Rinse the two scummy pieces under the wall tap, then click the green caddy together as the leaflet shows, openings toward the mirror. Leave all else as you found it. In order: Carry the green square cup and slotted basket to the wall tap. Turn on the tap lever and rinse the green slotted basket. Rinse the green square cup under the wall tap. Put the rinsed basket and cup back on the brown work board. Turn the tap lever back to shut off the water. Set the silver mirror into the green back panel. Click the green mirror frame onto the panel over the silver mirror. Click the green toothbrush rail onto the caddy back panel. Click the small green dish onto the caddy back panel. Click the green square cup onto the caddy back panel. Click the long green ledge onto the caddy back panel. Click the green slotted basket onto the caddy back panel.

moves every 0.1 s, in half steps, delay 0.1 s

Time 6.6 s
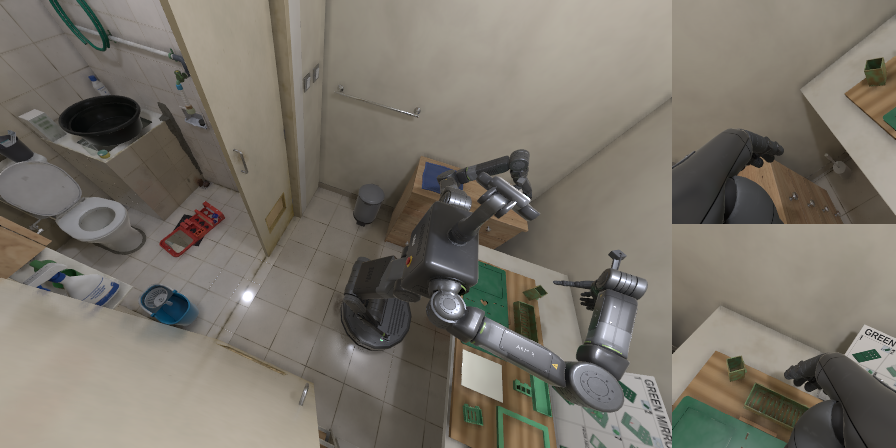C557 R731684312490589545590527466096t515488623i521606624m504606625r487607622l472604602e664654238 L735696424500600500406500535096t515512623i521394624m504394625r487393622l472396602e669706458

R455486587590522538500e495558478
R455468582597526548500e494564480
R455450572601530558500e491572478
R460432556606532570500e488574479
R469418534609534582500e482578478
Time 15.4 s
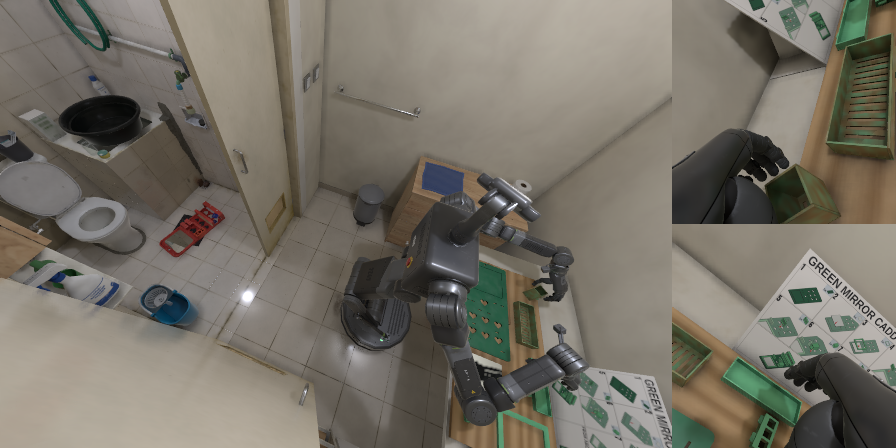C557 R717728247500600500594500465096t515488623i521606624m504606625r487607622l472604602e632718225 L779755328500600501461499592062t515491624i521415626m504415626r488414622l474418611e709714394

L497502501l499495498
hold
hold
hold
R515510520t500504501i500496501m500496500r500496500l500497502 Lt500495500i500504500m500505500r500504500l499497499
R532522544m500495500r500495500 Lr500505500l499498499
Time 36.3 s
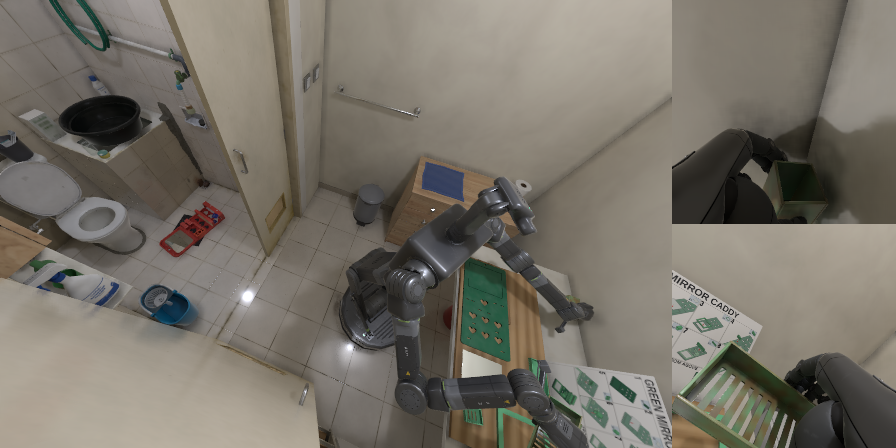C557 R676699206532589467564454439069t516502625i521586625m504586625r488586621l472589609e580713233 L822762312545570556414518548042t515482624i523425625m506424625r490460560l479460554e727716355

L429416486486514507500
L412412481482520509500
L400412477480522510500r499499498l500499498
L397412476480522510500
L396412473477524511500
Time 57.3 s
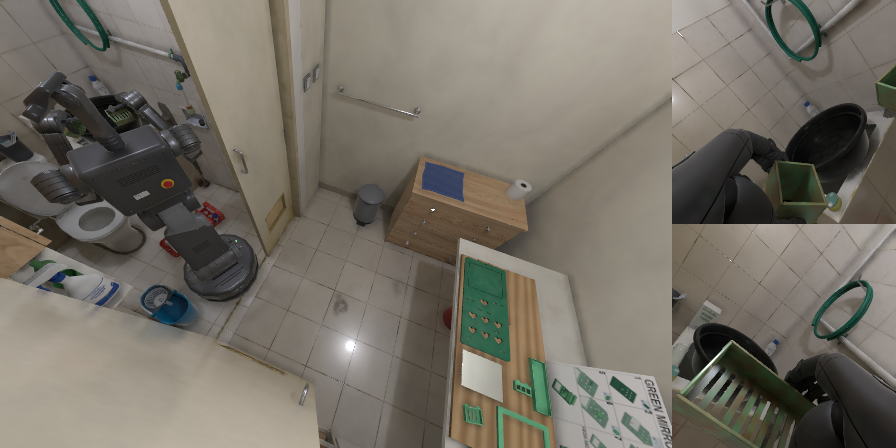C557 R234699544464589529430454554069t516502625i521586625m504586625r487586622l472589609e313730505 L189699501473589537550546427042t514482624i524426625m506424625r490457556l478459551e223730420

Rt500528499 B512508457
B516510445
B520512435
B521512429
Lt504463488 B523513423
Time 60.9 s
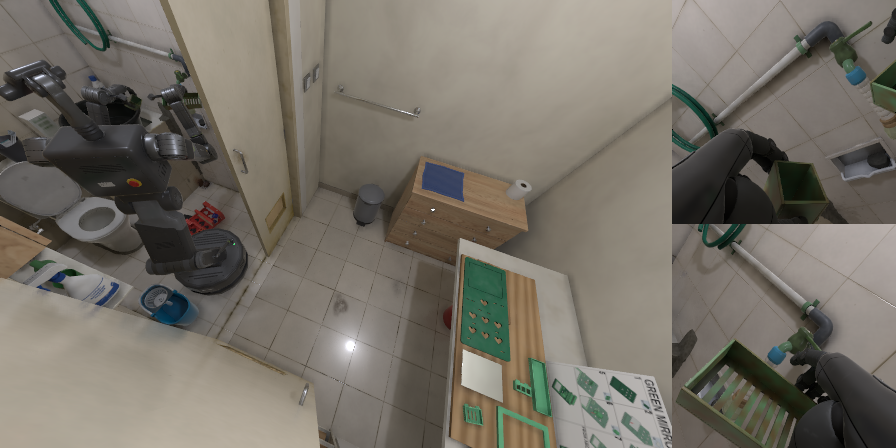C557 R290699578486589543470454584086t517506625i524624614m503590625r487588621l472589609e338729504 L226698567499589546501546411042t516483624i524426625m506425625r490457556l478459551e208728480

R572470470490500498500e579472520 L456448519500538500500e426446516
R575466471490500498500e560472517 L454446518500538500500
R568470472492500498500e540480510 L459450516501534498500
R554476479494500499500 L468460511501528498500
R539482483494500499500 L476468509502520501500
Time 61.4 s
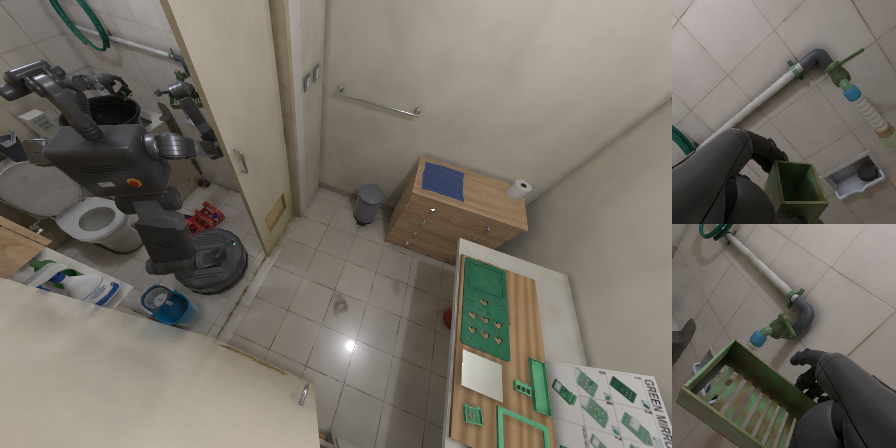C557 R306693572487592537469460586086t517506625i524624614m503590625r487588621l472589609e352724507 L217687571512589544476545414042t516483624i524426625m506425625r490457556l478459551e195716484

R520488490 L488480503502512501500
R510494494
hold
hold
hold
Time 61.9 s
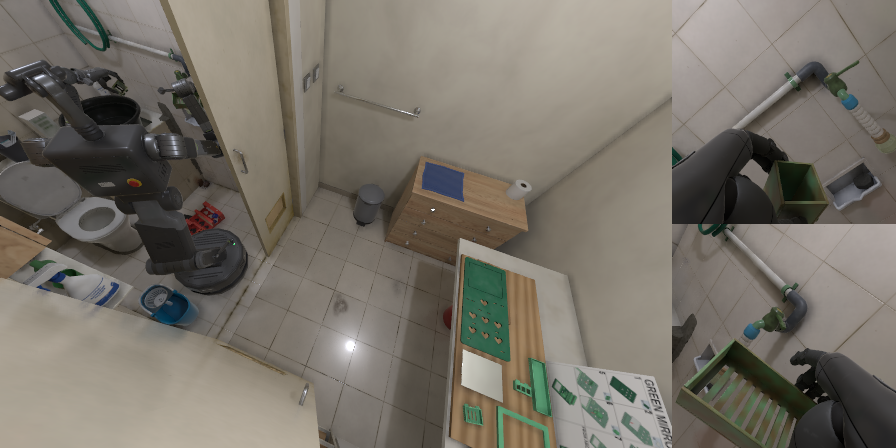C557 R310691570487593535469463587086t517506625i524624614m503590625r487588621l472589609e353723508 L214684572515589543470546416042t516483624i524426625m506425625r490457556l478459551e194713485

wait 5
Lt501463488m500519493
hold
hold
hold
hold
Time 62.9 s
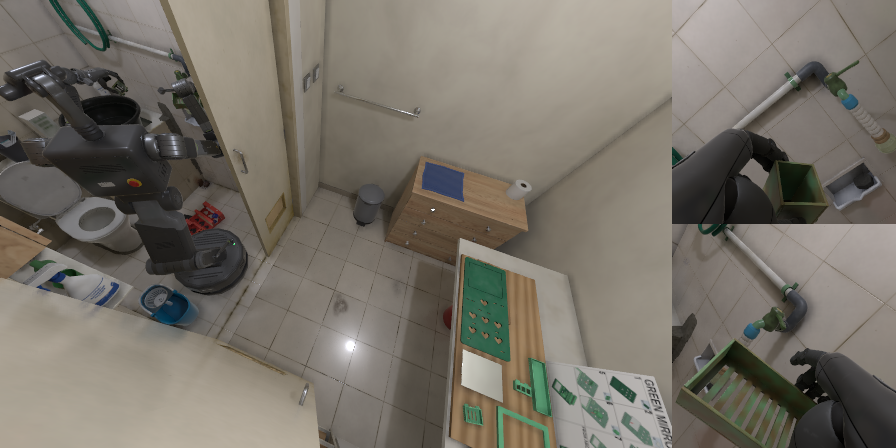C557 R310691570487593535469463587086t517506625i524624614m503590625r487588621l472589609e353723508 L214684572515589543470546416042t514483624i524426625m507425625r490457556l478459551e194713485

hold
hold
hold
hold
hold
Lt504463488
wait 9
R497494521498496499500 L503512499
R492492545495492497500 L504526500
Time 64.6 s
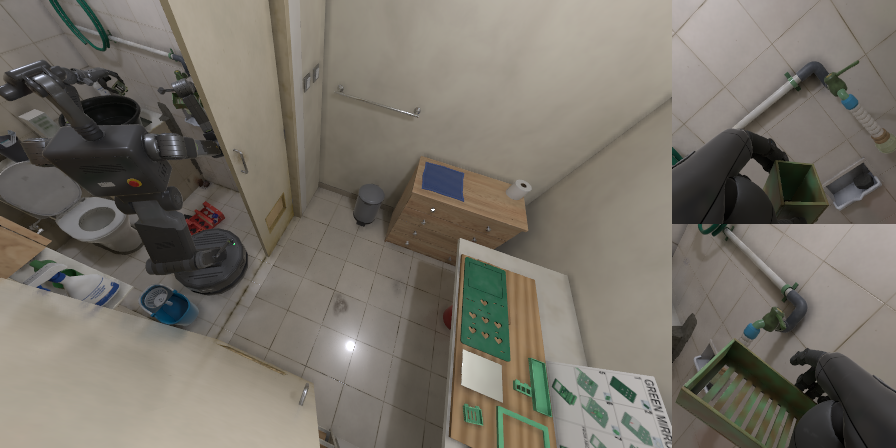C557 R310691570487593535469463587086t517506625i524624614m503590625r487588621l472589609e353722508 L214684572515589543470546416042t515483624i524426625m507425625r490457556l478459551e194714485

R487488574491488496500 L507546503502498501500
R485488593489486495500 L508556506504498502500
R485486603489484495500 L510566507505498503500
R483486598489486495500 L511566505505498503500
R479492572493488497500 L514568504505498503500
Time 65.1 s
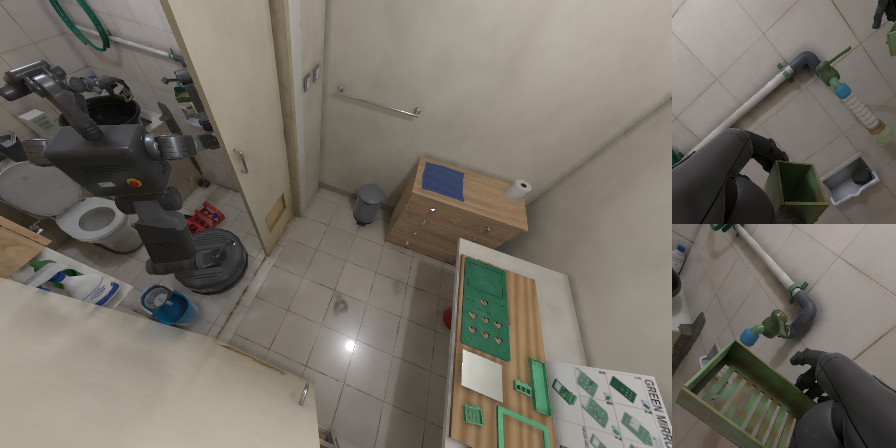C557 R306689590488596525458472586086t517506625i524624614m503590625r487589621l472589609e348709518 L216697574513588546470547417042t515483624i524426625m507425625r490457556l478459551e196723479

R474500545 L514570504504498502500
R470506526502496501500 L513570506504498502500
R470506521 L511568505504496502500
R472504522502496501500 L511570505506496501500
R472504518 L511570505
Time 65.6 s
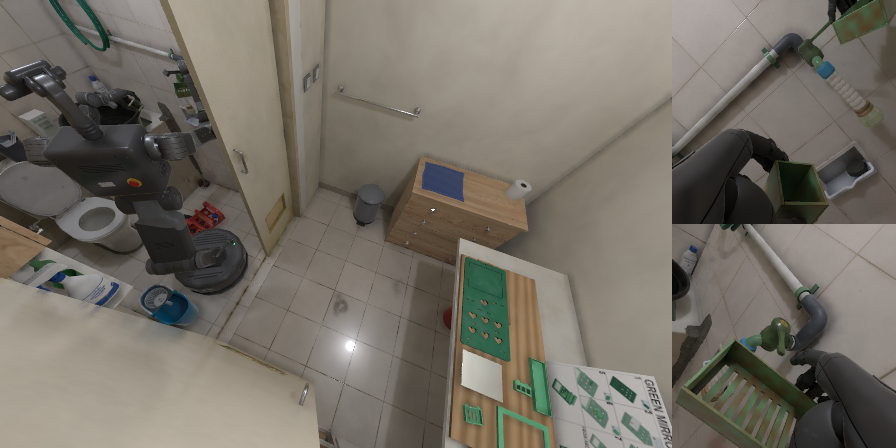C557 R300690600488597522454474585086t517506625i524624614m503590625r487589621l472589609e343703521 L219714576511587549471549418042t515483624i524426625m507425625r490457556l478459551e200732471

R473502501500500500500 L512572508505498503500t505463488
R474500479501504498500 L512570508505498503500
R473496468502508501500e498512495 L513570506505498503500
R469498463502508501500i502509493e504510495 L511568505504498502500
R465496466500510500500i504509493e501504498 L511568505504498502500
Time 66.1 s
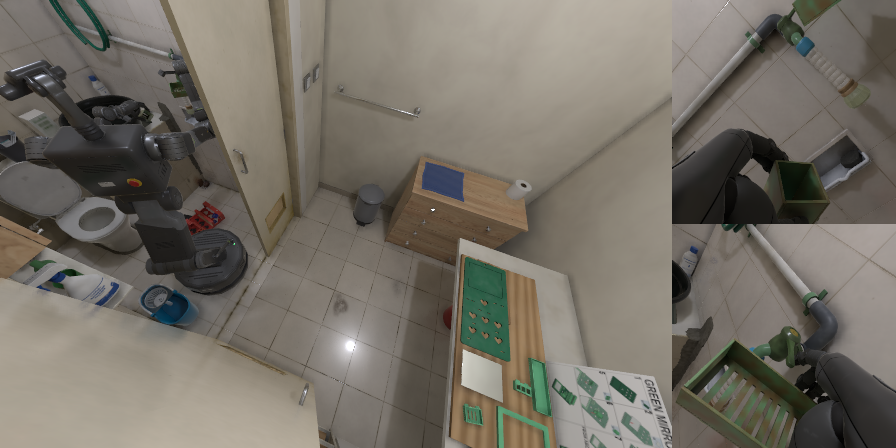C557 R293691599488597523456474586086t517506625i523625614m503590625r487589621l472589609e342705520 L221732579509585552472552420042t517483624i524426625m507425625r490457556l478459551e204738464

R461496471500512500500i505509493e497496501 L511570505505498503500e500512480
R458494476500514500500i507508493e494490504 L511570505505498503500t502462488e498510481
R456494481502512501500i509508493e489490506 L508568506505496503500e503508484
R456494486502510501500i509508493e482488505 L509562504e514510489
R463496489501510498500e484488506 L509552504504498502500e514508493
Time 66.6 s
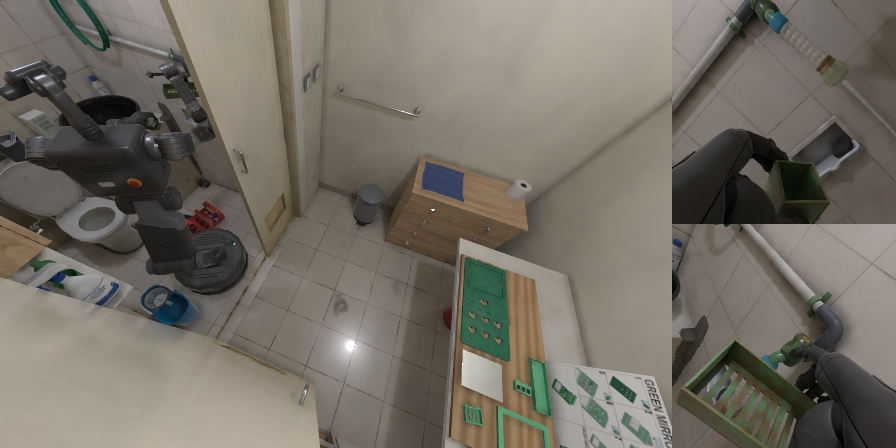C557 R286691593490597524465474590092t517506625i527636605m503590625r487589621l472589609e341704520 L224747580506583555472554421042t517483624i524426625m507425625r490457556l478459551e205741461

R475498493501510498500i495503496e490486506 L507538503
R483498494500506500500i493504496e496488505 L506528501
Re498492504 L504512500t501462488
R497496496i499503496 L503504499
Ri500503496 L501498498
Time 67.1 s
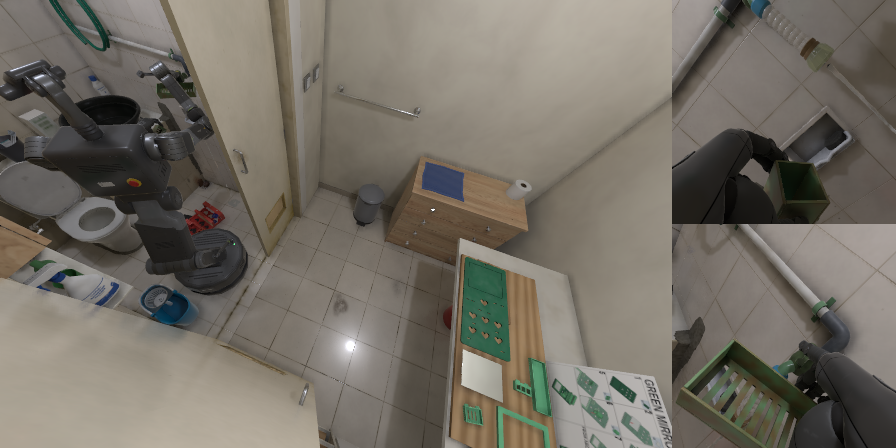C557 R279691592492597525470474592096t517506625i526644597m503590625r487589621l472589609e338701521 L225757581505582556473555421042t517483624i524426625m507425625r490457556l478459551e207742459

hold
R501496498500502500500
hold
hold
hold
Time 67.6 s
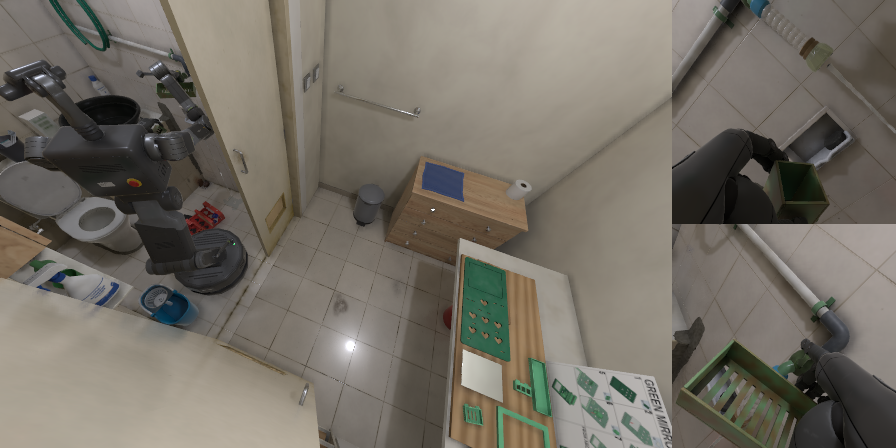C557 R279691592492597525471474592096t517506625i526645596m503590625r487589621l472589609e338701522 L225757581505582556473555421042t516483624i524426625m507425625r490457556l478459551e207742459

R503498493
R504502473
R507508448
R510522423502500501500
R513538416504502500500
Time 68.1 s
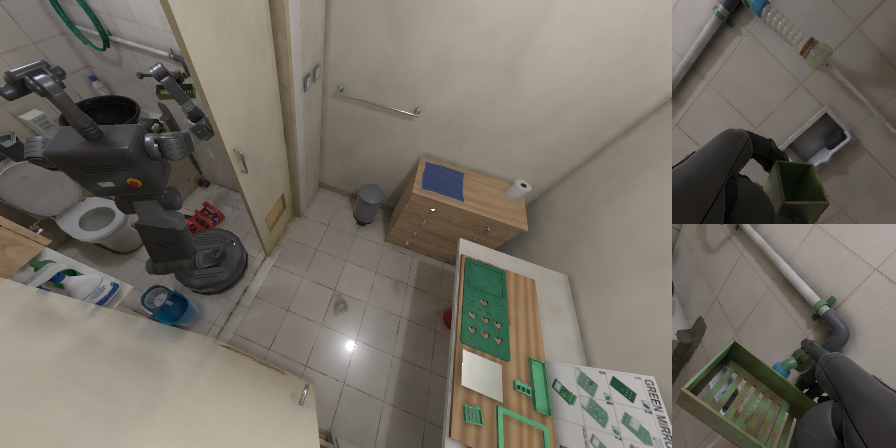C557 R280692586492596525471474592096t517506625i526645596m503590625r487589621l472589609e341706520 L225757582505582556473555421042t516483624i524426625m507425625r490457556l478459551e207742459

R517574440508506502500
R522606477514512502500
R525628503516514503500
R526628510519514502500e550576431
R526628510519514502500e547568429
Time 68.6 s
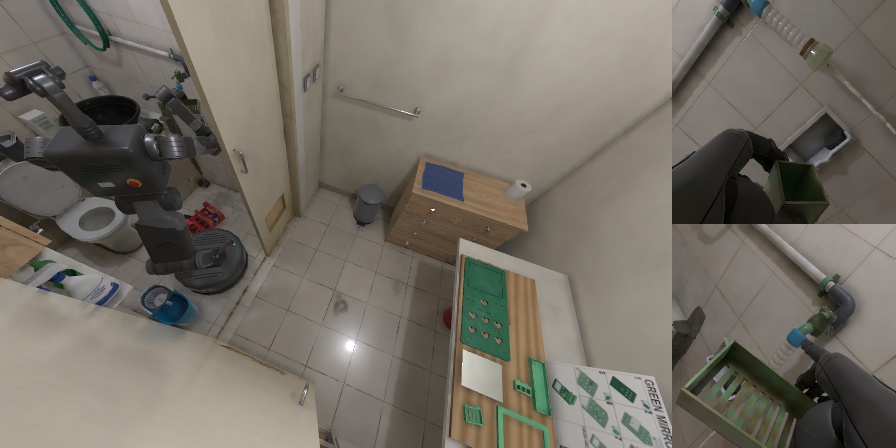C557 R284711578493594534477465591096t516506625i526645596m503590625r487589621l472589609e348722510 L225757581505582556473555421042t516483624i524426625m507425625r490457556l478459551e207742459

R525626507519514502500e536562428
R525628507518514504500e525558428
R524628509518514504500
R524628520518514504500
R518622533519512502500
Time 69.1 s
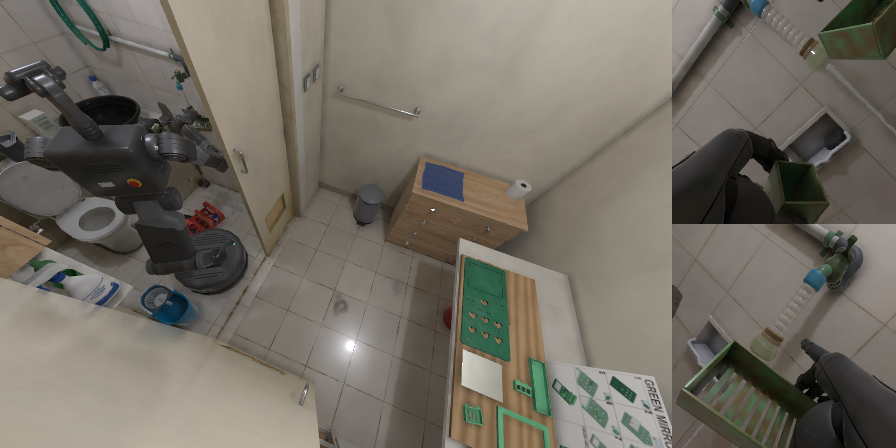C557 R291745582495587550490450586096t516506625i526645595m503590625r487589621l472589609e356738490 L225757581505582556473555421042t516483624i524426625m507425625r490457556l478459551e207742459

R508602559514510502500
R498580585511506501500e447494524
R488552605e435474553
R484532605e432462565
R483516592e433458562
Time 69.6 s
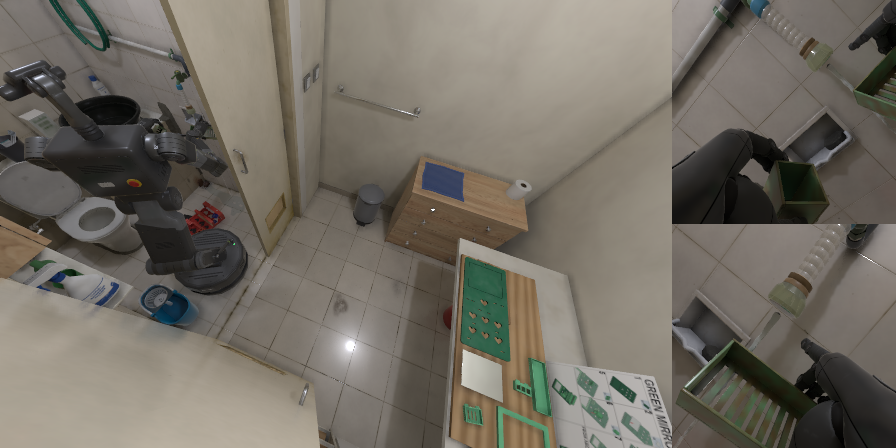C557 R291766600497582557495443582096t516506625i526645595m503590625r487589621l472589609e344737494 L225757582505582556473555421042t516483624i524426625m507425625r490457556l478459551e207742459

R489506570e446462550
R501498540e471474528
R514494518e496490514
R519494502e510498502
R516494499
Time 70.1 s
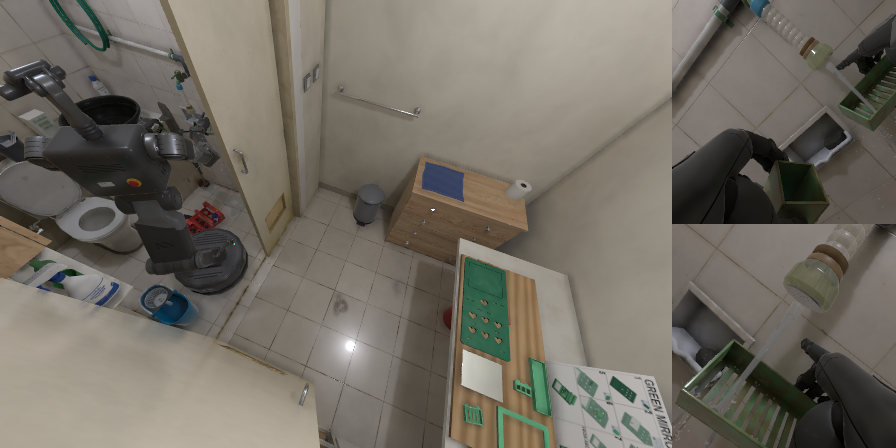C557 R290769612497582557495443582096t516506625i526645595m503590625r487589621l472589609e339732500 L225757581505582556473555421042t516483624i524426625m507425625r490457556l478459551e207742459

R504494497
R494496499
R485496499
R479496497
R478496496
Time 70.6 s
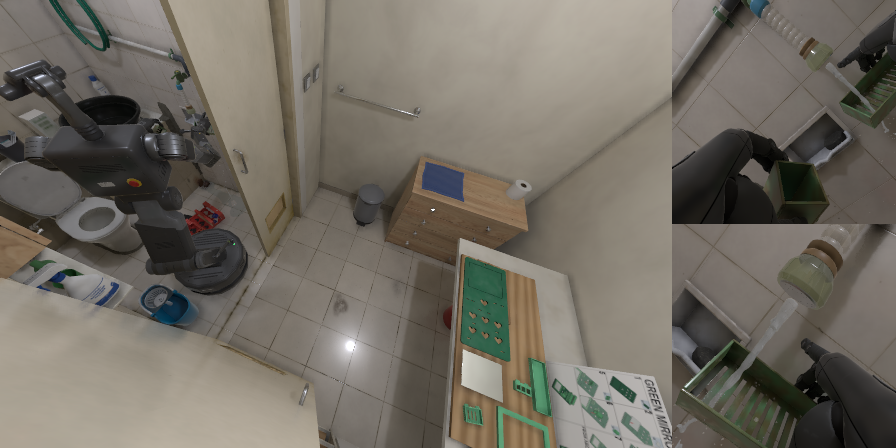C557 R290768612497582557495443582096t516506625i526645595m503590625r487589621l472589609e337732500 L225757581505582556473555421042t516483624i524426625m507425625r490457556l478459551e207742459

R479496497
R483496499
R487496499
R497498496
R506496496
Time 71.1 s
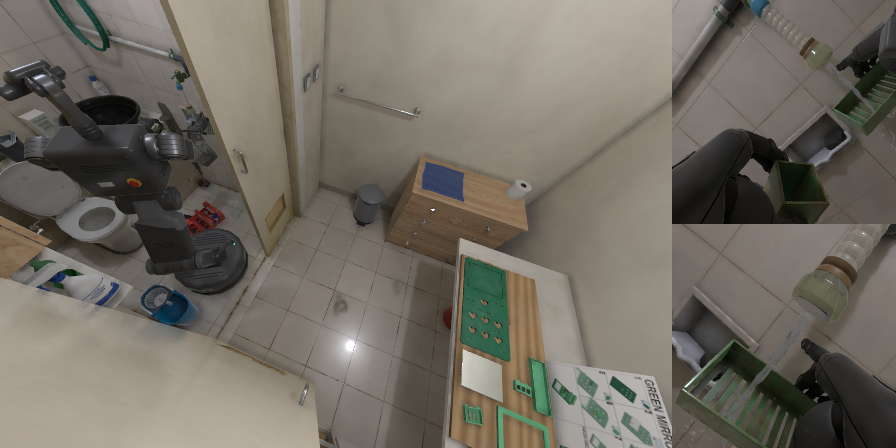C557 R285768612497582557495443582096t516506625i526645595m503590625r487589621l472589609e334732501 L225757581505582556473555421042t516483624i524426625m507425625r490457556l478459551e207742459

R516498499
R522498499
R525498499
R523496498
R521496499
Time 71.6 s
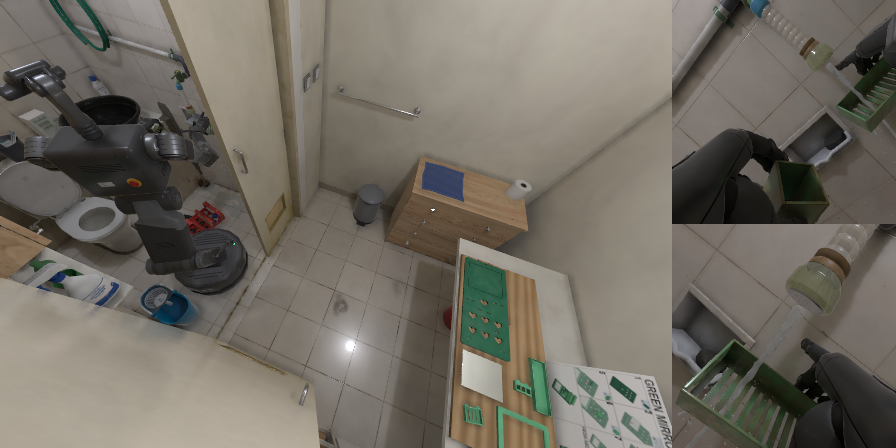C557 R289769612497582557495443582096t516506625i526645595m503590625r487589621l472589609e337732500 L225757581505582556473555421042t516483624i524426625m507425625r490457556l478459551e207742459

R515496501
R503496499
R495496497
R486496498
R479496497
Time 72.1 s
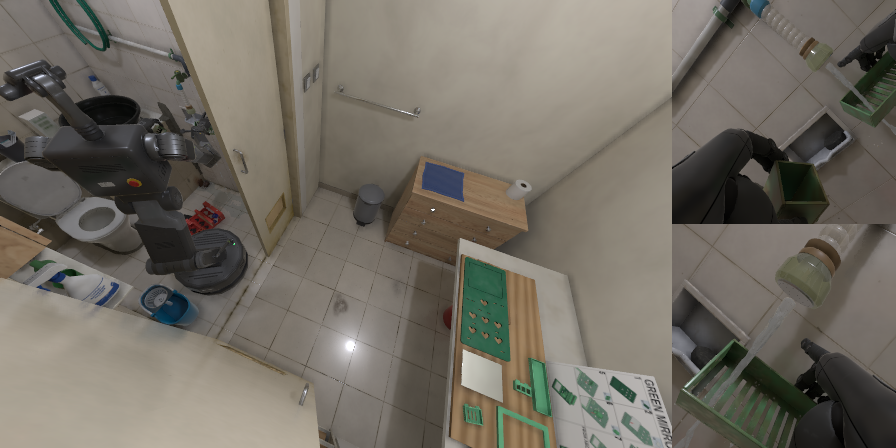C557 R291768612497582557495443582096t516506625i526645595m503590625r487589621l472589609e338732500 L225757581505582556473555421042t516483624i524426625m507425625r490457556l478459551e207742459

R477496498
R478498496
R482498496
R488496497
hold
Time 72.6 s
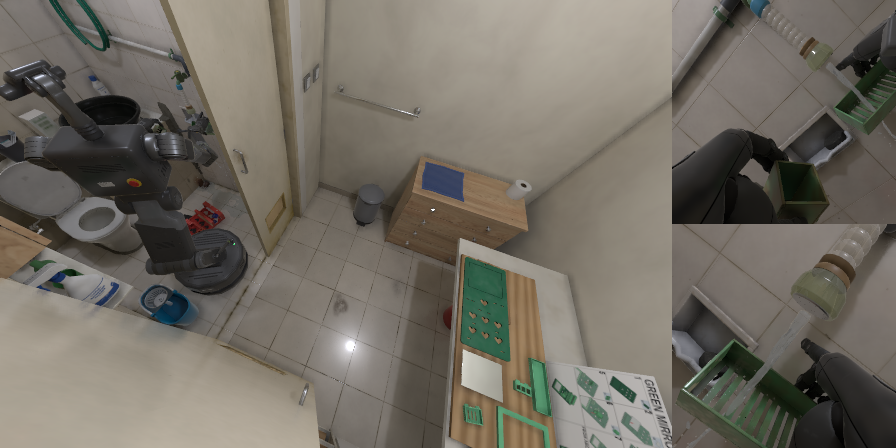C557 R286768612497582557496443582096t516506625i526645595m503590625r487589621l472589609e334732500 L225757581505582556473555421042t516483624i524426625m507425625r490457556l478459551e207742459

R505496498
hold
R505498498
hold
hold
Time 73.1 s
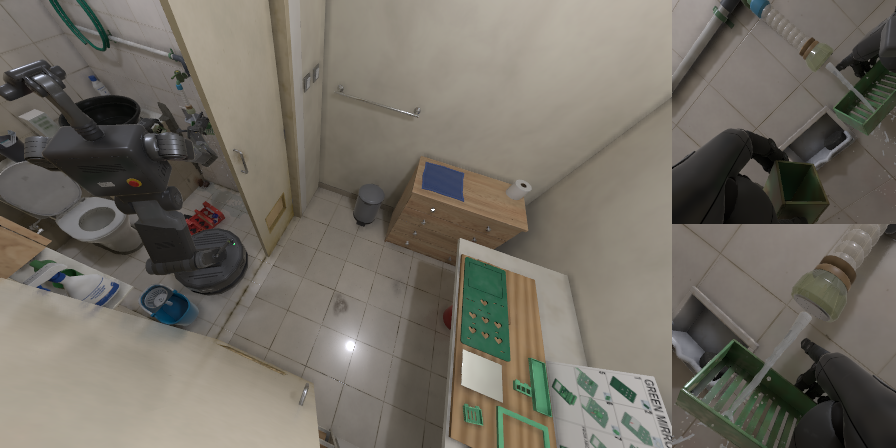C557 R286768612497582557495443582096t516506625i526645595m503590625r487589621l472589609e334732500 L225757581505582556473555421042t516483624i524426625m507425625r490457556l478459551e207742459

hold
hold
hold
hold
hold
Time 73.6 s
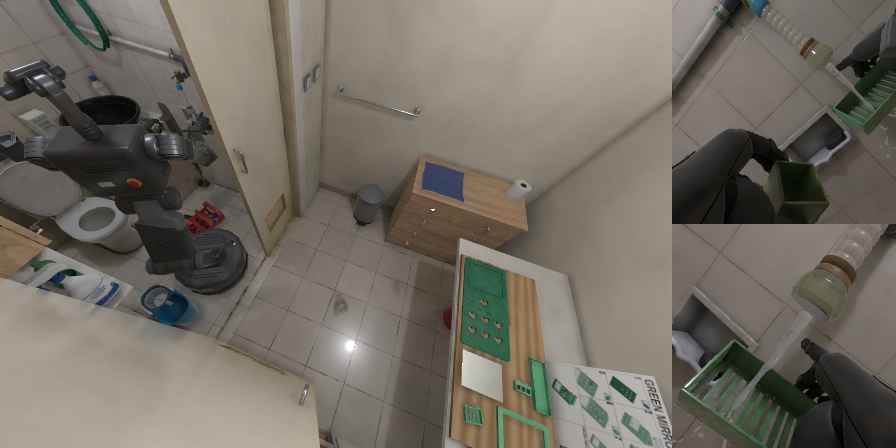C557 R286768612497582557495443582096t516506625i526645595m503590625r487589621l472589609e334732500 L225757581505582556473555421042t516483624i524426625m507425625r490457556l478459551e207742459

hold
hold
hold
Lt501462488m498518494
hold
